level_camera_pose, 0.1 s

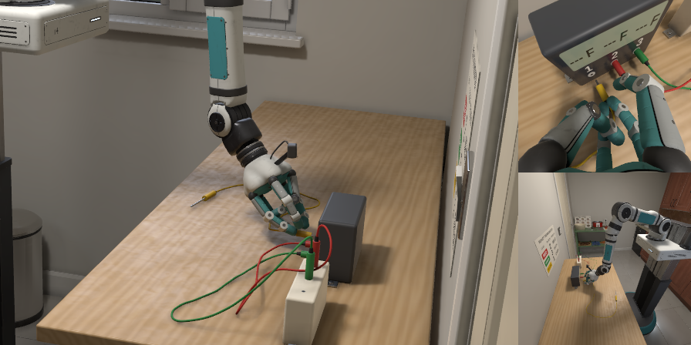R 109 612 1566, 56 72 -42, -79 61 -2, 20, tips 0 29 100, 33 -11 147, 8 8 148, -9 10 149, -33 -11 147. Camera 658, 2 31 95, 100 -6 0
R527653642556572458421561498020t500500500i500500500m500500500r500500500l500500500

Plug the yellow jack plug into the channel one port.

R527653642559570459423563497004i500501500m492498497r508499497
